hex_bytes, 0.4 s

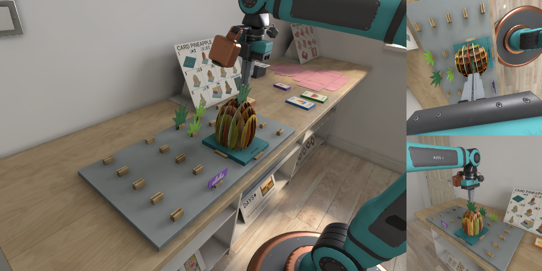R 147 260 740, 0 100 0, 76 0 -65, 1. Camera 520, 3 53 84, 100 -6 0

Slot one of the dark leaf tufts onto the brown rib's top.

8038007FF800800800E5B
